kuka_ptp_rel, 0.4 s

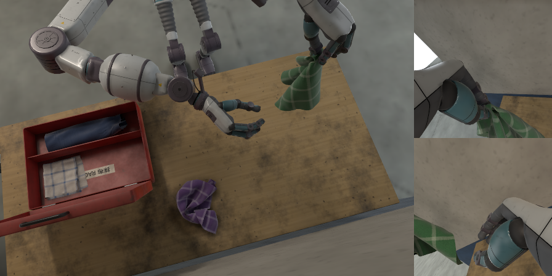R joints 137 44 -100 104 33 -17 147, 865 38 1100, 15 96 -25, 99 -15 1, 26, tips 22 35 154, 30 81 155, 6 81 154. L joints 151 24 -68 73 49 -115 62, 857 175 1369, 17 13 -98, -80 -56 -22, 0, tips 21 -47 154, 30 -64 155, 5 -61 154. Torso joints 283. Base. Camera 1165 -187 2020, -29 6 -96, 30 95 -4

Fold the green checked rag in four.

R: PTP_REL {A1 -9.89, A2 0.13, A3 11.37, A4 -0.72, A5 11.10, A6 -3.95, A7 -16.58}
R: GRIP(26.0)
L: PTP_REL {A1 -1.61, A2 -0.49, A3 0.68, A4 -0.96, A5 -0.86, A6 0.02, A7 -0.81}
SET_torso({t1 30.2})
